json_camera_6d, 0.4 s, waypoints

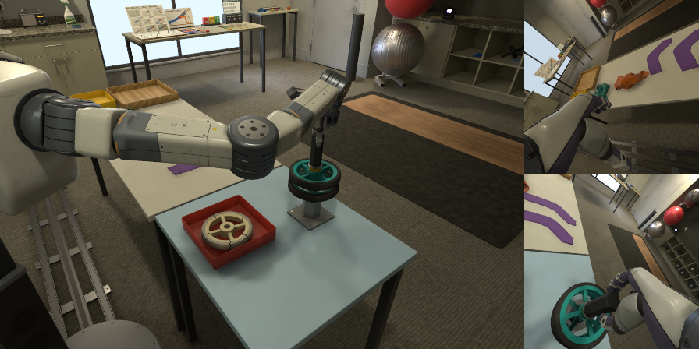R 172 -111 1028, 0 85 53, 10 -53 84, 42, tips 15 18 124, 23 75 126, 7 76 125, -10 40 66, -21 39 60. L -867 -319 1194, 0 84 54, -40 49 -77, 96, tips 15 12 123, 21 -106 124, 4 -106 125, -13 -107 122, -28 -104 102. Base. Camera 765, 0 -84 -54
{"right": {"position": [0.172, -0.111, 1.028], "rotation": [-0.995, -0.056, 0.086, 0.103, -0.528, 0.843], "gripper": 0.042, "thumb": [0.015, 0.018, 0.124], "index": [0.023, 0.075, 0.126], "middle": [0.007, 0.076, 0.125], "ring": [-0.010, 0.040, 0.066], "little": [-0.021, 0.039, 0.060]}, "left": {"position": [-0.867, -0.319, 1.194], "rotation": [0.916, 0.214, -0.340, -0.402, 0.492, -0.772], "gripper": 0.096, "thumb": [0.015, 0.012, 0.123], "index": [0.021, -0.106, 0.124], "middle": [0.004, -0.106, 0.125], "ring": [-0.013, -0.107, 0.122], "little": [-0.028, -0.104, 0.102]}, "base": [0.000, 0.000, 0.000]}

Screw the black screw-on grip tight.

{"right": {"position": [0.173, -0.111, 1.029], "rotation": [-0.896, 0.234, -0.377, -0.444, -0.478, 0.758], "gripper": 0.029, "thumb": [0.015, 0.025, 0.124], "index": [0.023, 0.070, 0.126], "middle": [0.007, 0.067, 0.125], "ring": [-0.010, 0.041, 0.066], "little": [-0.021, 0.039, 0.059]}, "left": {"position": [-0.867, -0.319, 1.194], "rotation": [0.916, 0.214, -0.340, -0.402, 0.491, -0.773], "gripper": 0.096, "thumb": [0.015, 0.012, 0.123], "index": [0.021, -0.106, 0.124], "middle": [0.004, -0.106, 0.125], "ring": [-0.013, -0.107, 0.122], "little": [-0.028, -0.104, 0.102]}, "base": [0.000, 0.000, 0.000]}
